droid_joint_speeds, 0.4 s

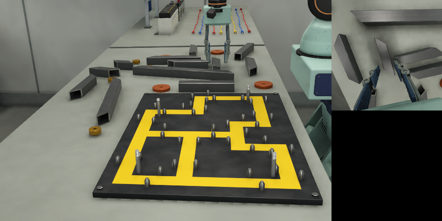R joints 16 33 -39 116 31 42 16, 322 -317 890, 0 1 -100, 100 1 0, 50. Torso joints 349. Base. Camera 322 1110 1251, 13 -92 -37, -99 -12 -5

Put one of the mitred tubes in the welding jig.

[0.00, 0.00, 0.00, 0.00, 0.00, 0.00, 0.00, 0.96, 0.000, 0.000, 0.000, 0.000]
